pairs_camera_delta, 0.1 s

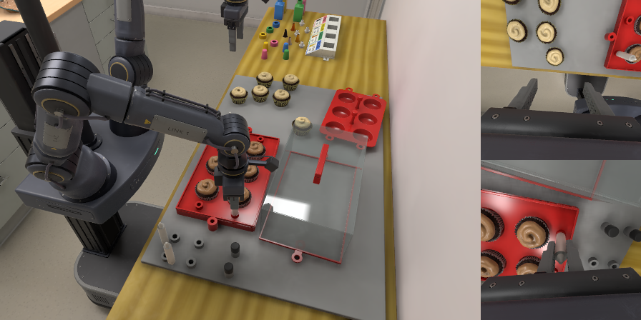R -15 103 876, 1 69 72, 0 72 -69, 16. L -12 -380 1110, -1 69 72, -26 70 -67, 75. Base. Camera 800, 0 -69 -72

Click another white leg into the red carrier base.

R: position x=+0 y=+1 z=+1 rotation rx=+0.0 ry=-0.4 rz=+0.4 grip=+20 | L: position x=+0 y=+0 z=+0 | base forward=+0 left=+0 turn_left=+0.0
